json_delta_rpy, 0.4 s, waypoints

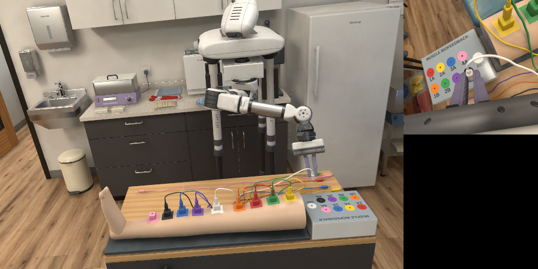R 828 175 1037, 58 3 -81, -19 -97 -17, 11. Base. Camera 1872 -174 1712, -91 -4 -42, 0 100 -9

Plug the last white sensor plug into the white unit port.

{"arm": {"position": {"x": 50.8, "y": -21.7, "z": -30.3}, "rotation": {"roll": -10.8, "pitch": -10.4, "yaw": 10.8}, "grip": 0.00}, "base": {"forward": -0.4, "left": -0.2, "turn_left": 0.0}}
